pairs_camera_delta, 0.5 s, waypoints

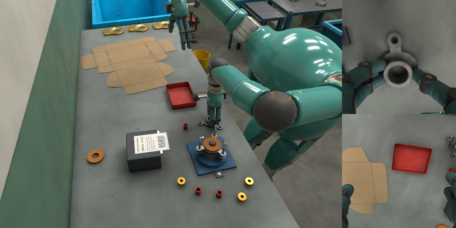R 28 -302 945, 1 72 70, 39 64 -66, 126, tips 0 -75 146, 12 74 147, -12 74 147. L 162 16 971, 0 72 69, -8 -69 72, 35, tips 0 26 145, 12 -26 146, -12 -25 146. Base. Camera 715, -1 -72 -70

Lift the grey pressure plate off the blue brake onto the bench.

R: position x=-1 y=+0 z=+0 | L: position x=+1 y=+1 z=+1 rotation rx=+0.2 ry=+0.0 rz=-0.1 grip=+17 thumb thumb_x=+0 thumb_y=+8 thumb_z=+1 index index_x=+0 index_y=-10 index_z=+1 middle middle_x=+0 middle_y=-10 middle_z=+1 | base forward=+0 left=+0 turn_left=+0.0
